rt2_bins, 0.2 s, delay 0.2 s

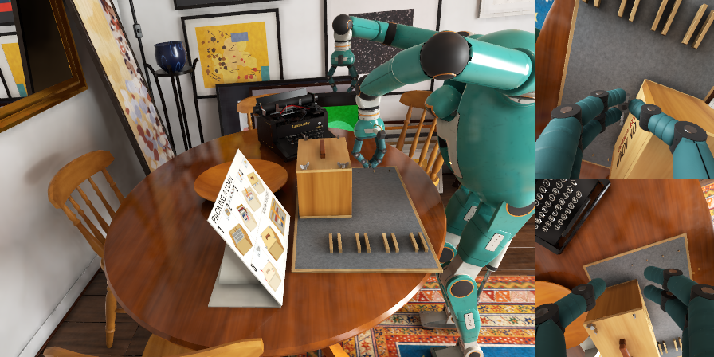R 440 -291 336, 0 -1 -100, -96 27 0, 40, tips 0 -29 145, 12 28 146, -12 28 147. L 395 149 213, -4 -3 -100, 96 28 -5, 4, tips 0 13 145, 12 -6 146, -12 -10 147. Base. Camera 567 1274 736, 12 -89 -44, -99 -8 -9

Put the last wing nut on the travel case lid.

0 128 128 128 128 128 128 174 128 128 128 128 128 128 128 128 128 141 87 134 128 128 128 255 128 128 128 128 128 128 128 128 128 128 128 128
